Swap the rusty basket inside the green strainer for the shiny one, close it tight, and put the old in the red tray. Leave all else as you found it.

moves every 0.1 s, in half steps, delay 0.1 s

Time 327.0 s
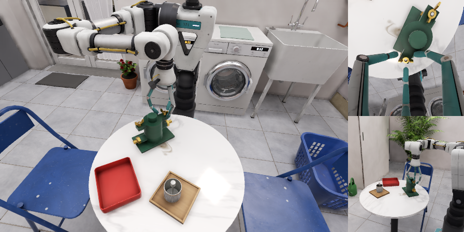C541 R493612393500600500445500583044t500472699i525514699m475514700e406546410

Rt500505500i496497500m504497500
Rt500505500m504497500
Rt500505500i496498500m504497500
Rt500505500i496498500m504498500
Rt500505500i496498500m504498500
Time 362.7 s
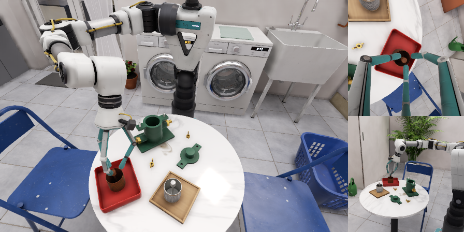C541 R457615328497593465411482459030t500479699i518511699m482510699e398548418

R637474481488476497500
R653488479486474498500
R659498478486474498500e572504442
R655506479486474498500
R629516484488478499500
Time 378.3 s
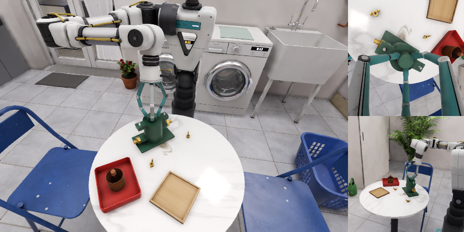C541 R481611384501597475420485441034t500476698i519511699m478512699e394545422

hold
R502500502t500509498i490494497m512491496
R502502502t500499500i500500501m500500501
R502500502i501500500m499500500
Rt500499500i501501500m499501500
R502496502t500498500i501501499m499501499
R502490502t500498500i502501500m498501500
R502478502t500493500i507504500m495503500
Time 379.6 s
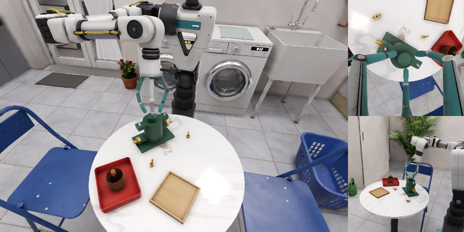C541 R482604384501597476419487443053t500467699i528516699m471517699e395541420

R608486514511534495500e591486415
R631496516513540494500i501500500
R633516515515542494500
R623538516515540494500
R602570513515540494500
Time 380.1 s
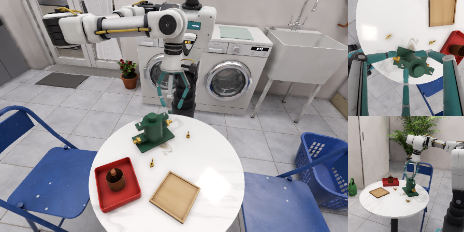C541 R503601387500599484407494464054t500467700i529516699m471517699e415538403

R582598511513542494500
R559620507514544496500
R539630504514544496500
R522620502512538499500
R510598501510530499500
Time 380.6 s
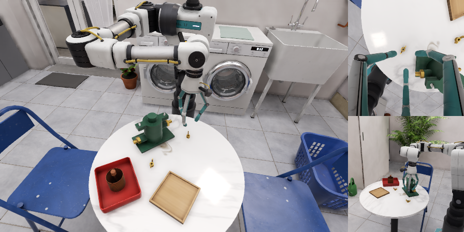C541 R519621389500600495400499493054t500467700i529516699m471517699e431552395

R506562501506518499500
R504530502502510500500
R502508502
hold
hold
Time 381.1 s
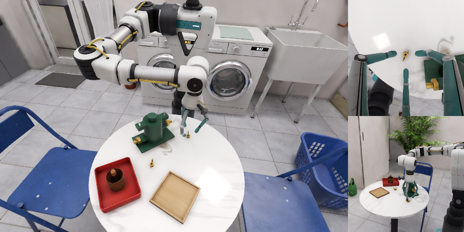C541 R520634389500600500400500508054t500467700i529516699m471517699e432560396

hold
R504508500500488500500t500505500i496498500m504498500
R504518498500480500500
R504532498500480500500t500505500m504498500
R504538498t500505500i496498500m504498500
R502536500m504498500
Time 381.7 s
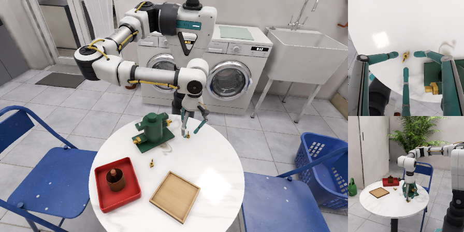C541 R520637389500600500400500499045t500472699i525515699m475515699e432561396

R502528502500498500500t500501500i500500501m500499500
R502516502t500506499i494496499m506496499
Rt500501500i499499500m501499500
Rt500504499i494497499m506497499
Rt500497501i501501501m498501501
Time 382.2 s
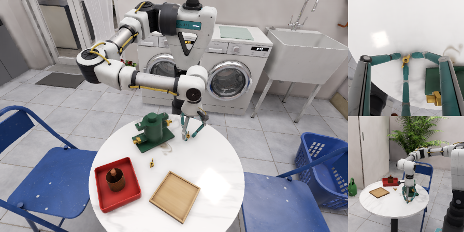C541 R521643389500600500400500497031t500479699i520511699m481511699e432564396

hold
hold
Rt500506500i496497500m505498500
Rm505498500
Rt500506500i495497500m505497500
Rt500506500i495498500m504497500
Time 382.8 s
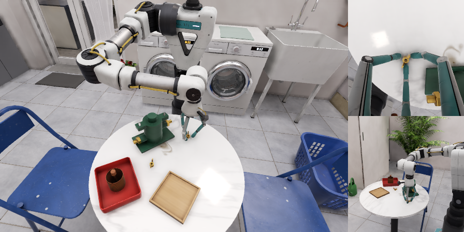C541 R521643389500600500400500497026t500481700i517510700m483510700e432564396

Rt500506500i495498500m505497500
Rt500506500i495497500m505497500
Rt500501500i496497500m501500500
Rt500500499i495496499
Ri494496499
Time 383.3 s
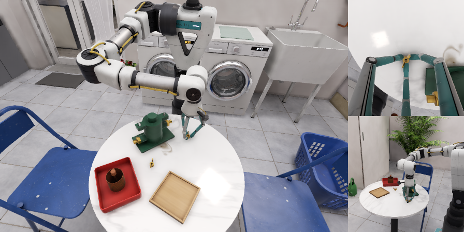C541 R521642389500600500400500497015t500487700i511507700m488508700e432564396

Rt500508498i495497498m507495498
Rt500513496i491495496m513491495
Rt500516495i486493493m519488492
R502492500t500514495i486492494
R502476500m517488493
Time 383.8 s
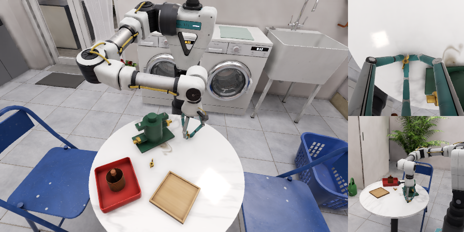C541 R521643389500600500400500497011t500489699i508506699m488508700e432564396

R500452500500502500500
R500428502500506500500
R494402503500510500500
R487378506500514500500
R473364507500514500500
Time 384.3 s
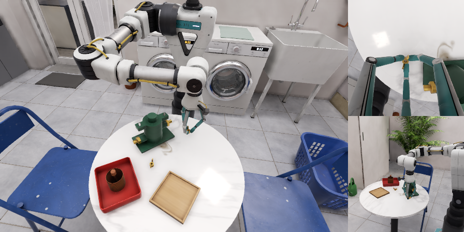C541 R520633389500600500400500500011t500489699i508506699m488508700e432559395

R457364511500514500500
R437382515500514502500
R422406519500514502500t500512496i487493495m517487493
R408438520500514502500
R396468524500512502500
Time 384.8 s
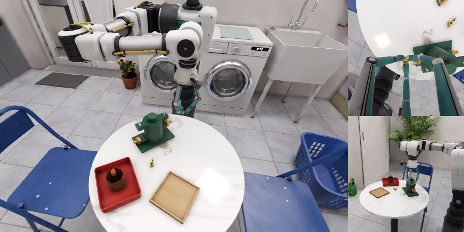C541 R510607391500600499401500510011t500489699i508506699m488508700e422546398

R406496521502510500500
R430518518502508500500
R461526510
Rt499512496i487494495m517486492
R498508502500502502500
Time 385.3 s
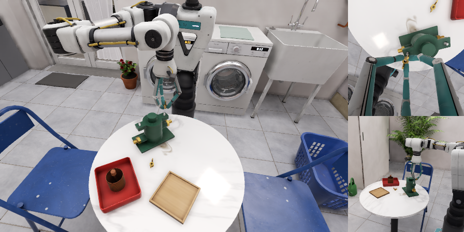C541 R493606395501600500402501517011t500489699i508506699m488508700e406546410

R502500502
hold
hold
R502500498500504502500
R503502494500512500500
R505504491500520500500e496496502
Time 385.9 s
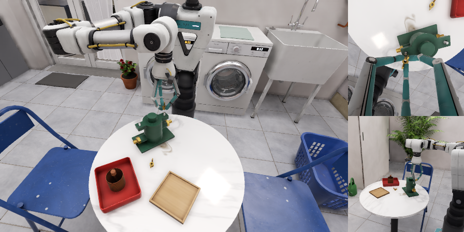C541 R492607395500600500402500519011t500489699i508506699m488507700e406547410

R505504489500524500500e498498502
R505504489498526500500
R503506492t499512496i489494495m518487492
R502508496500510500500
R502510500500504500500
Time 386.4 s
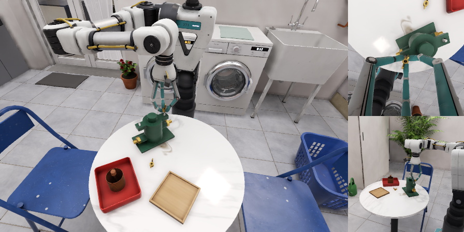C541 R492608392500600500406500533011t500489699i508506699m488507700e406546410

R502510502
R502510502
R502508502
R502508502
R502508502
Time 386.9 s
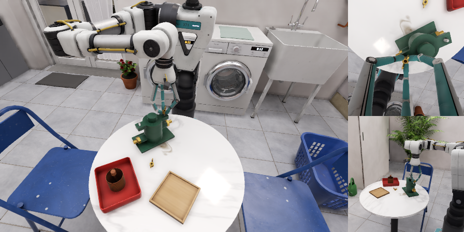C541 R492611392500600500406500535011t500489699i508506699m488507700e406548410

R502506502
hold
R502500500t499511496i491495496m517488492
Rt499511496i491495497
Rt499511496
Rt499513496i489495496m518487492
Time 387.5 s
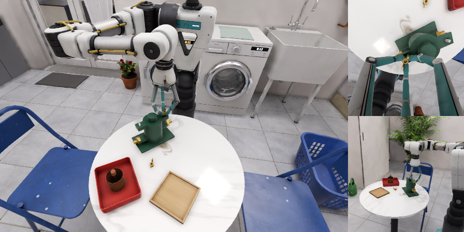C541 R492612392500600500406500535011t500488699i508506699m488507700e406549410

R502500500500520500500t499513496
R500500502500562500500t499512496
R500500502500604500500t499512496
R498500502500628500500
R500498502500616500500
R500492502500576502500
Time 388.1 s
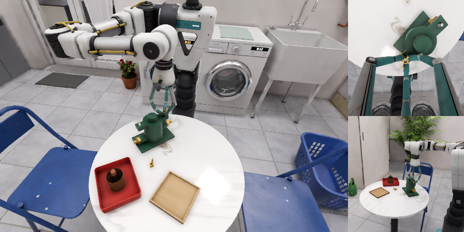C541 R492612392501600500432500573011t500489699i508506699m488508700e406549410

R500490502
R502490500500512502500
hold
Rt499512496i489496496m518485491
hold
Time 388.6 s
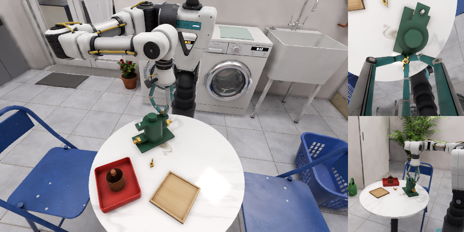C541 R492612393500600500460500592011t500489699i508506699m488508700e406550410

hold
R500496500t499507498i494498498m510491496
R500498500t500501500i499500500m501499500
Rt500499500i501500500m499500500
R502498502t500498500i502501500m499500500
R503498506t500498500i502501500m499500500
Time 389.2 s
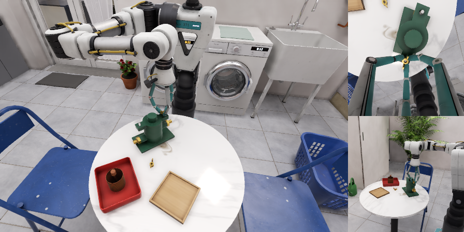C541 R492612393500600500460500592014t500488700i508506700m486509701e406550410

R503498510t500497500i503501500m499501499
R501498512t500493500i508504500m494503499
R500496514t500488500i513506500m490505499
R500496514t500488500i513507500m490505500
R496496515i508504500m494502500e485492512
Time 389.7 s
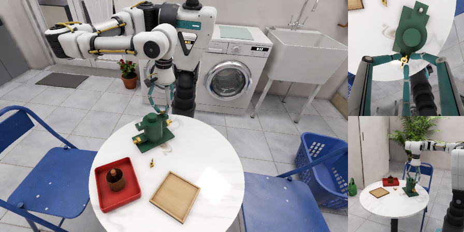C541 R492612394500600500460500592031t500478700i518511700m480512700e406550411

R469496514500498500500
R444498518
R451498546500496500500
R486500572
R541500564500496500500
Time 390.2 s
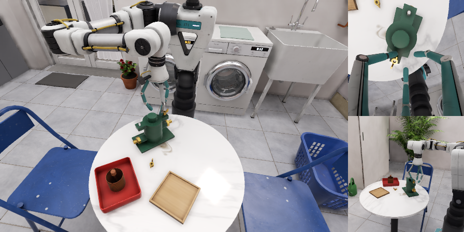C541 R485611398500600500459500591048t500468700i525515700m474514700e399548417

R578498528500496502500
R571498468t500503499
R538498427500496502500
R478500428500496500500t500498500
R433500461t500495501
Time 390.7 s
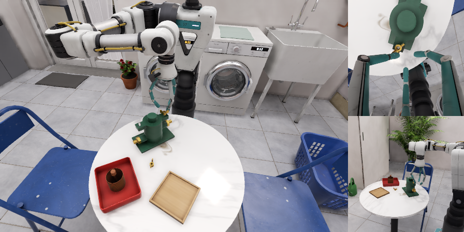C541 R494611400499600500457500590043t500476698i525515700m474514700e407549409

R426500520500496498500t500495501
R451498566t500497501
R510500575500496500500t500501500e496498504
R562500553500496502500t500504500
R580500495500496502500t500505499
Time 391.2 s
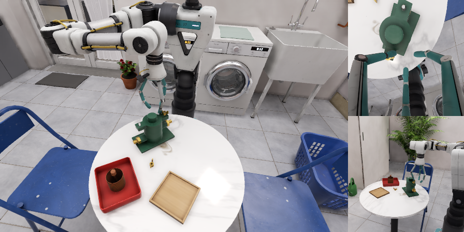C541 R484612403501600500455501589049t500466700i525515700m474514700e398550418

R562498447
R506498425500496500500
R453500439500496500500
R425500492500496500500t500496501
R433498546t500497501
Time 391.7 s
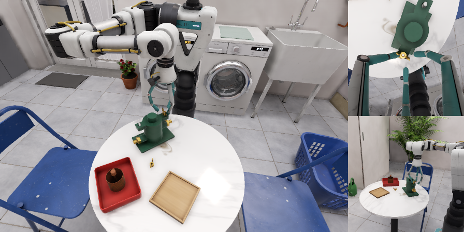C541 R491612396500600500452500588045t500473699i525515700m474514700e405549411

R484498576500496500500
R538498570
R575500522500496500500t500504500
R577500469500496502500t500504499
R532500430e525494475
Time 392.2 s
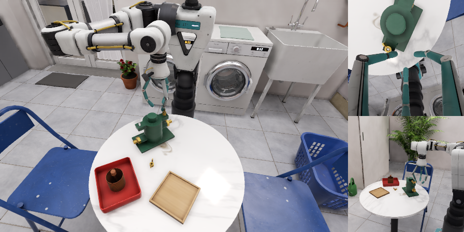C541 R488612405500600500450500587046t500471700i525515700m474514700e402550414

R479500424500496500500t500497500
R434500465t500495501
R422498521500496500500t500495501
R457498565500496500500
R511498581
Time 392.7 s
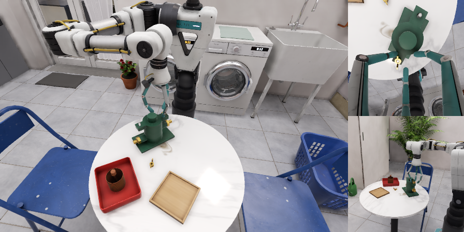C541 R486612396500600500448500585048t500468700i525515700m474514700e400549416

R561500545500496500500t500504499
R582500497t500505499
R551500452500496502500t500503500
R509500433500496500500
R482498446t500496501
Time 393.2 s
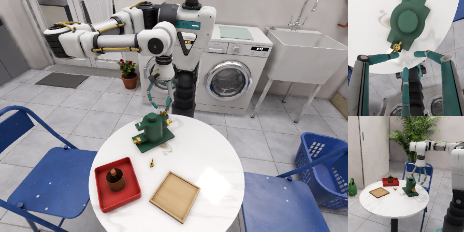C541 R492612402500600500446500584044t500475699i525515700m474514700e406550411

R483498470t500495501
R502500482
R516504484t500499500
R519504488
R513502494
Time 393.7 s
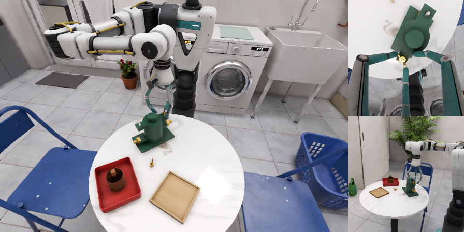C541 R491613394500600500445500583047t500470700i525515700m474514700e405550411

Rt500501500
hold
hold
Rt500506500i495497500m505498500
Rt500511500i490494500m510495500
Rt500512500i490494500m511494500
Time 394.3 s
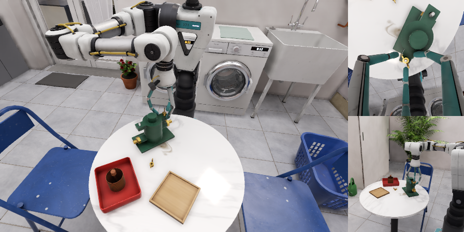C541 R492613393500600500445500583040t500475700i523514699m477513700e406550410

Rt500506500i490494500m510494500
Rt500506500i496497500m505497500
Rt500501500i500499500m502500500
Rt500510496i489494495m514493494
Rt500518493i478488490m524487489
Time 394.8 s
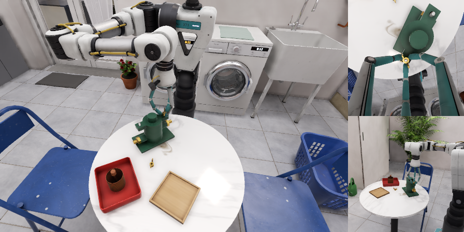C541 R493613393500600500445500583018t500485700i513507699m485508700e406550410

R502498500500522502500t500515494i482490492m522488490
R500498500500560502500t500518493i476487489m529486487e496494502
R500496502500596502500t500521491i471485486m534486484
R500496502498616500500t500525489i465482482m538482481
R500496502498624500500t500528487i462481478m540478477
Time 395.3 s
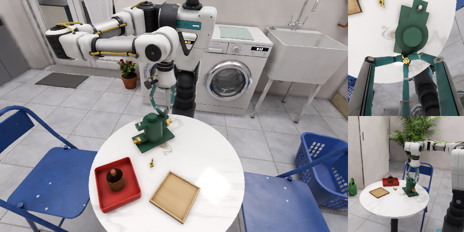C541 R493613393500600500476500597012t500489697i511504698m488508699e406550410

R500496502500626500500t500531485i457481475m541473474
R496496502500620502500t500529486i455488476m536470475
R494496505500610502500t500528488i454496479m531466477
R495494507500598502500t500523490i467495485m526468481
R495494507500586502500t500520491i470497487m521467483
